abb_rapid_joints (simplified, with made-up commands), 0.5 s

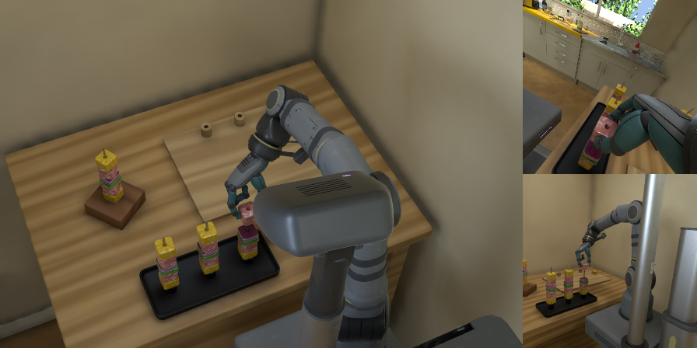R joints 23 2 19 111 37 90 -90, 325 89 183, -37 2 -93, 6 100 0, 17, tips 13 19 104, 13 59 105, 6 38 53. Torso joints 455. Base. Camera -440 434 1368, 56 -27 -79, -41 -91 2
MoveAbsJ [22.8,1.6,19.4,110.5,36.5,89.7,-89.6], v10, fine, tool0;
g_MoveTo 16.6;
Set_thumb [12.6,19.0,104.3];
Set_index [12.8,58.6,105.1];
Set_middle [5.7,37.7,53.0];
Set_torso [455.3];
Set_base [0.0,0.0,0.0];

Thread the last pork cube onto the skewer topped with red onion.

MoveAbsJ [22.3,4.9,19.3,115.5,35.9,82.6,-93.8], v100, fine, tool0;
g_MoveTo 1.5;
Set_thumb [13.6,25.7,102.7];
Set_index [13.6,51.4,103.7];
Set_middle [5.8,37.7,52.9];
